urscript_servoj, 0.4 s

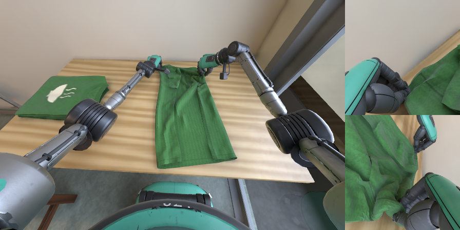R joints 63 19 -33 61 59 -62 -66, 714 -137 849, 42 -10 -90, 30 95 3, 0, tips 16 36 125, 21 52 126, 3 51 127, -12 47 122, -27 49 109. L joints 64 6 -37 37 7 -18 26, 814 124 814, 53 -4 -85, -84 14 -53, 0, tips 15 -51 121, 22 -53 126, 4 -46 125, -12 -47 122, -28 -49 109. Torso joints 211. Base. Head 3 46. Camera 149 4 1249, 57 4 -82, 5 -100 -1
servoj([1.0957, 0.3273, -0.5703, 1.0596, 1.0218, -1.0839, -1.1559]) # right
rq_move(255) # right
set_thumb([0.016, 0.036, 0.125]) # right
set_index([0.021, 0.052, 0.126]) # right
set_middle([0.003, 0.051, 0.127]) # right
set_ring([-0.012, 0.047, 0.122]) # right
set_little([-0.027, 0.049, 0.109]) # right
servoj([1.1239, 0.1063, -0.6386, 0.6415, 0.1182, -0.3171, 0.4461]) # left
rq_move(255) # left
set_thumb([0.015, -0.051, 0.121]) # left
set_index([0.022, -0.053, 0.126]) # left
set_middle([0.004, -0.046, 0.125]) # left
set_ring([-0.012, -0.047, 0.122]) # left
set_little([-0.028, -0.049, 0.109]) # left
set_torso([0.211])
set_base([0.000, 0.000, 0.0000])
set_head([0.0507, 0.7981])

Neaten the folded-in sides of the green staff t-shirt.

servoj([1.1817, 0.2733, -0.5619, 0.8661, 1.0513, -1.0576, -1.2652]) # right
set_thumb([0.022, 0.082, 0.099]) # right
set_index([0.018, 0.025, 0.112]) # right
set_middle([0.006, 0.034, 0.118]) # right
servoj([1.1285, 0.1023, -0.6410, 0.6263, 0.1233, -0.3095, 0.4432]) # left
set_thumb([0.020, -0.082, 0.101]) # left
set_index([0.019, -0.029, 0.114]) # left
set_middle([0.006, -0.035, 0.118]) # left
